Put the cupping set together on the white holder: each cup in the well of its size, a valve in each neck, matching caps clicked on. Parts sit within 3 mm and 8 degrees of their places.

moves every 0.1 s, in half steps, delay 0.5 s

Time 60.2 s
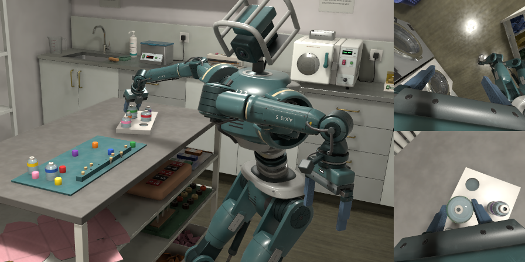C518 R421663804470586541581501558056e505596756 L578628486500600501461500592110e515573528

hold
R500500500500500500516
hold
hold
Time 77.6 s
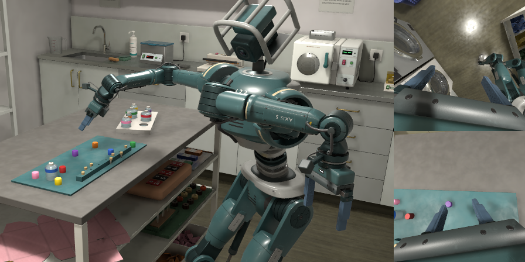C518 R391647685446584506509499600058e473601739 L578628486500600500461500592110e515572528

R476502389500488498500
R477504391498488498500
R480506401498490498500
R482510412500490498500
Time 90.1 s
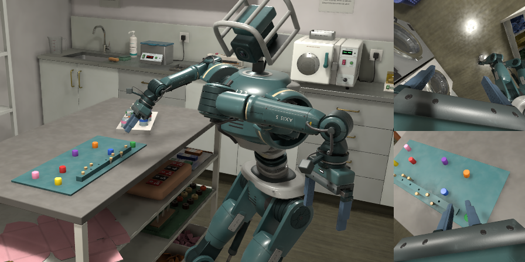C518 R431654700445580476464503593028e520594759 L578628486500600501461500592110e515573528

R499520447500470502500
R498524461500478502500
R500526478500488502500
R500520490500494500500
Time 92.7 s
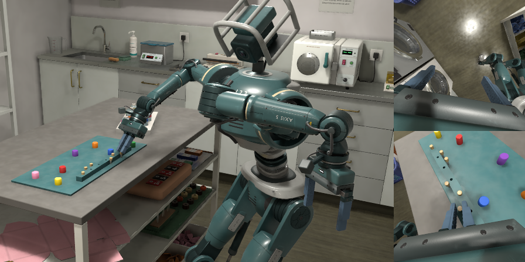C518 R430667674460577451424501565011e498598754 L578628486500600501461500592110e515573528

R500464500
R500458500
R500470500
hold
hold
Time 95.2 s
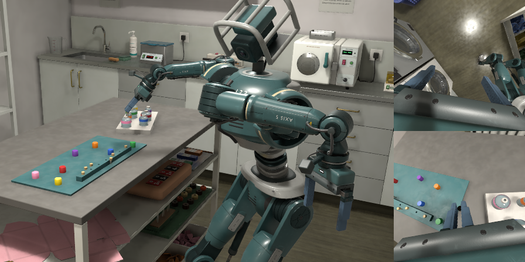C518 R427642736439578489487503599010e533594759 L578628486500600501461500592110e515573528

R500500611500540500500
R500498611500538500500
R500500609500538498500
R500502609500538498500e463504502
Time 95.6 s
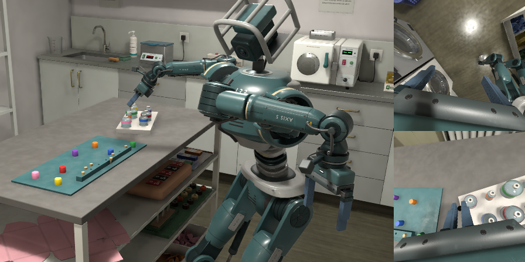C518 R426642760439579506515503599010e535593758 L578628486500600501461500592110e515572528

R501504608500538500500e459506501
R500508599500536500500e455510501
R500510587500530500500
R501512571502524500500
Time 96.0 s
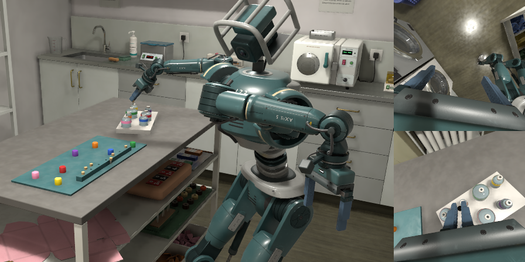C518 R426642784443579523542504591010e532593759 L578628486500600501461500592110e515572528

R501516555502520498500
R500518536500514498500
R500520522500508500500
R500518512
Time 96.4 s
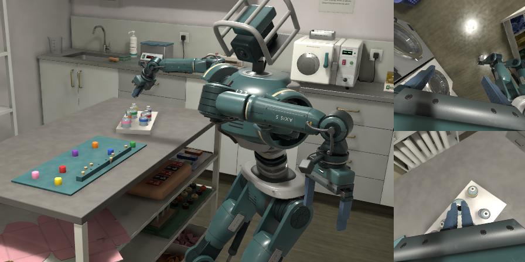C518 R426643806452580537565504576010e523594759 L578628486500600501461500592110e515573528

R499512504
R500508500
R500506498
hold
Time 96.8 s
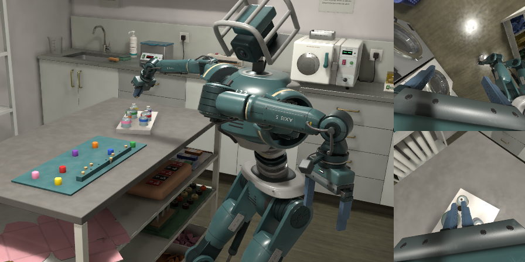C518 R426647817458580542574504567010e515595758 L578628486500600501461500592110e515573528

hold
hold
R488502512
R476504524
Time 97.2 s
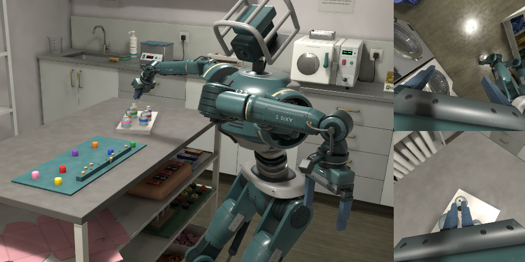C518 R426649818458580543575504566010e514595758 L578628486500600501461500592110e515573528

R476506522
R486506514
R495508507
R498514502
R498520500
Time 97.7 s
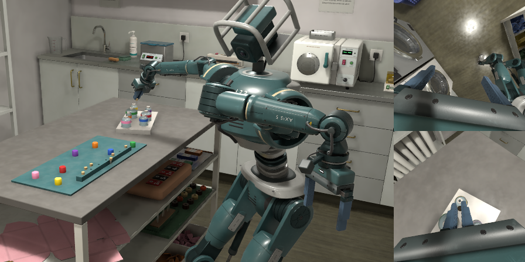C518 R425650819458580543575504566010e513596758 L578628486500600501461500592110e515573528

R500520500
R502516500
R500510500
R500504500
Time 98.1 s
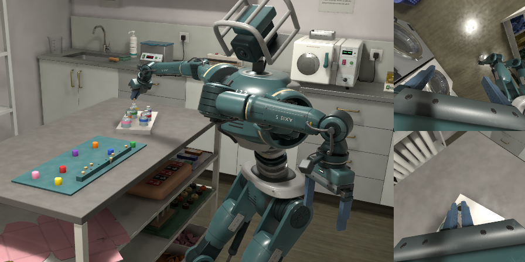C518 R422651822458580543575504566010e506597757 L578628486500600501461500592110e515573528

hold
hold
R500502500500500500518
hold
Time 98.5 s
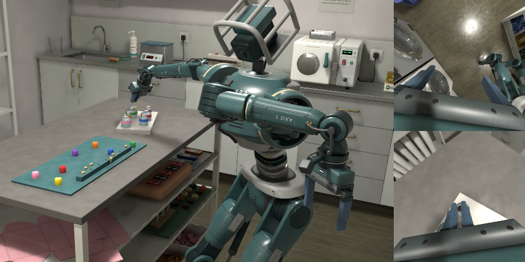C518 R421655822458580543575504566010e505597756 L578628486500600501461500592110e515573528

hold
hold
hold
hold
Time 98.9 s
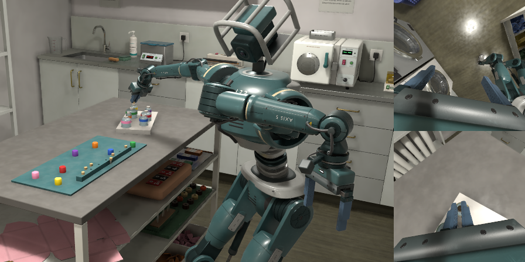C518 R421655823458580543575504566010e505597756 L578628486500600501461500592110e515573528

hold
hold
R499486492
R499472480498498498500
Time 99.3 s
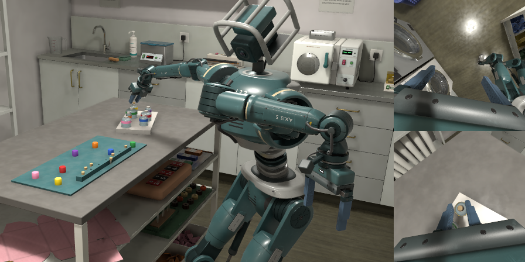C518 R421656823458580543575504566028e505597756 L578628486500600501461500592110e515573528

R502470452498492498500
R498476423500486498500e553494511
R498482400500484498500
R498488388500482498500
R499496384498482498500
R499498384498482498500
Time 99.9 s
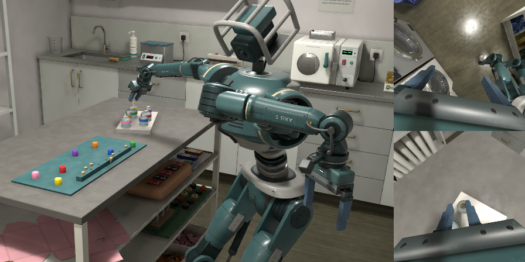C518 R421652819458580542574503567028e507597757 L578628486500600500461500592110e515573528

R497500384498480498500e520498501
R497502382499480496500
R499502382499480496500
R499502382498482498500
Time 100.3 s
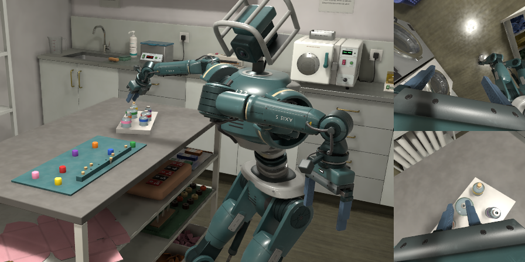C518 R421648798454580537565502576028e518594759 L578628486500600500461500592110e515573528

R499502384498482498500
R497502382498480498500e482506499
R499502382499480496500e478510500
R499500384498482498500
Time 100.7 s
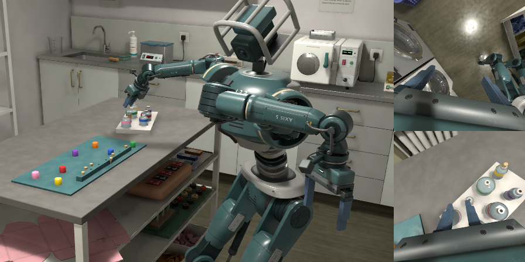C518 R421648773451582530554501584028e522593759 L578628486500600500461500592110e515573528

R499500384498482498500
R499502382499482496500
R499500382499480496500
R499500384500480498500
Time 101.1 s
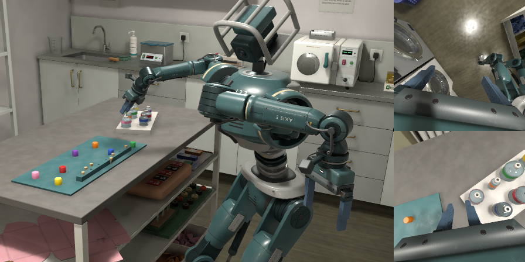C518 R421649747449583523542501591028e521592759 L578628486500600501461500592110e515573528

R499502384500482498500
R499502382498482498500
R499502382498482498500
R501502383498482498500
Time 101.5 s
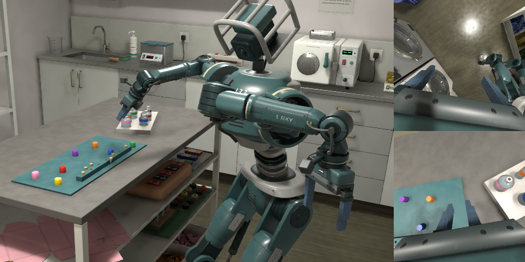C518 R422649722448584515529500596028e512594758 L578628486500600500461500592110e515572528

R501506385499482496500
R500512389499482496500
R500518399500482498500
R500524413500486500500
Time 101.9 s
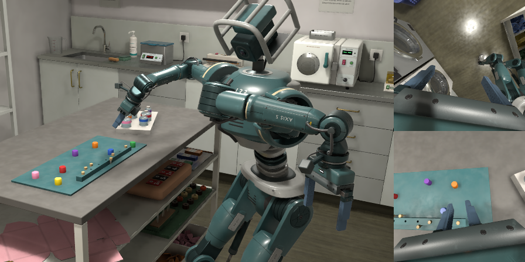C518 R422649698448585508515500599028e497596754 L578628486500600501461500592110e515572528

R501532433500490500500
R500538449498492498500
R499540467498494500500
R501540482500496500500
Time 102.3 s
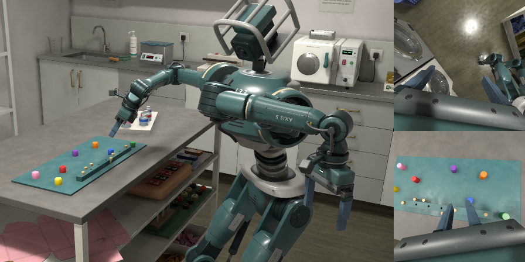C518 R422651673449586501502500600028e480601744 L578628486500600500461500592110e515572528

R501528494
R500516498
R500508502
R500504502e500496502
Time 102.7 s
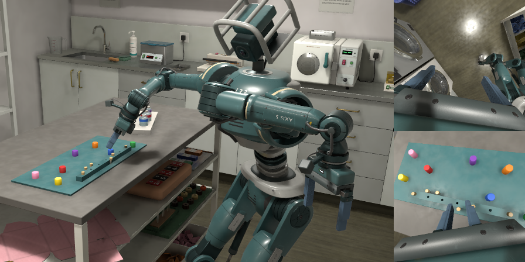C518 R422658660450587497495501600028e469605735 L578628486500600501461500592110e515572528

R500502502e498492500
hold
hold
hold
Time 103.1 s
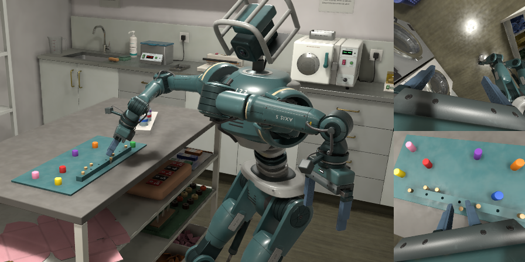C518 R422663658450587496494500600028e468608733 L578628486500600501461500592110e515572528

R500514500
R500526498
R502524498
R500512500
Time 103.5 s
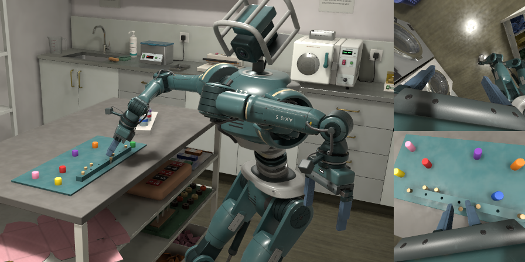C518 R422663659450587496494500600028e468607733 L578628486500600501461500592110e515573528

hold
hold
R500500500500500500472
hold
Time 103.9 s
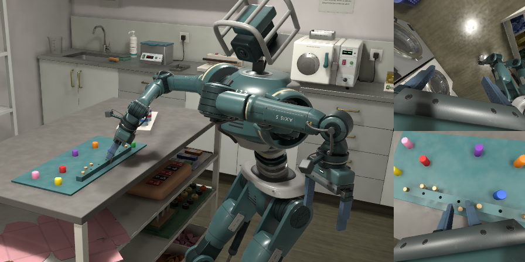C518 R422667658450587496494500600028e468608733 L578628486500600501461500592110e515573528

hold
hold
hold
hold
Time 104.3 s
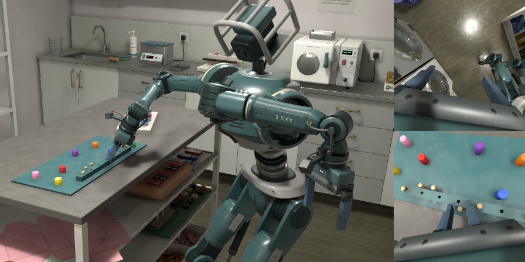C518 R422668659450587496494500600028e468608732 L578628486500600501461500592110e515573528

R500498500
R500490500
R500478500
R500464500
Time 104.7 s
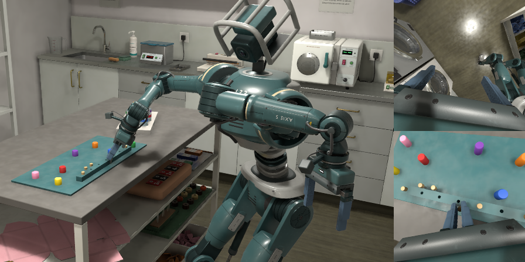C518 R422668659450587496494500600010e468608732 L578628486500600501461500592110e515573528

R500458500
R500472500
R500490500
hold
hold
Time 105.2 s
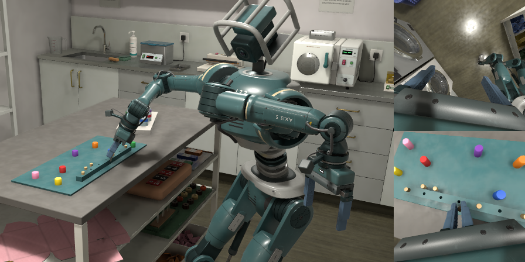C518 R422665659450587496494500600010e468608733 L578628486500600501461500592110e515573528

R500484502
R501466508
R502446527498504500500
R502438549498508500500
R502444575500510498500
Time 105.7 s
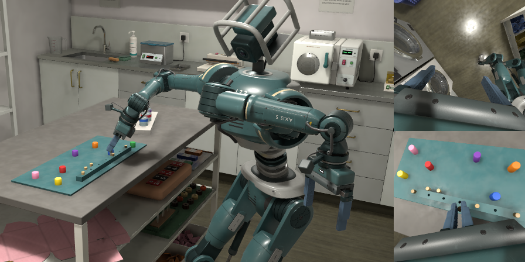C518 R422660659450587497494500600010e468606733 L578628486500600501461500592110e515573528

R501458595500512498500
R501472608500514498500
R502482612500516500500
R504492614500516500500
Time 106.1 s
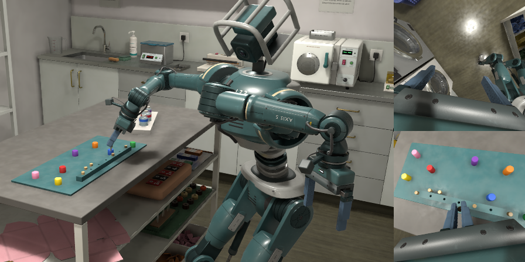C518 R422653661450587497495501600010e470604735 L578628486500600501461500592110e515573528

R502498614500516500500
R502500614500514498500e580490533
R502500614500514498500e575496524
R504500612500516500500
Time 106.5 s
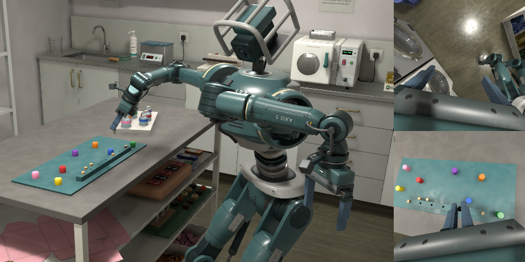C518 R423643680451587501503501600009e483599747 L578628486500600501461500592110e515573528

R504502612500516500500
R504500612500516498500
R504500614500514498500
R504500614500514500500e542502505
